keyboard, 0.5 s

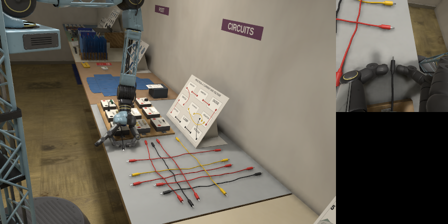R -161 705 1178, 6 79 -61, -96 -13 -26, 18, tips 0 -21 156, 30 123 159, 0 20 160, -30 125 157. Base. Camera 712, 3 39 92, 100 -8 0

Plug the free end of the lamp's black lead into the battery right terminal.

> x8 thumb 0 6 -1 middle 0 -5 0
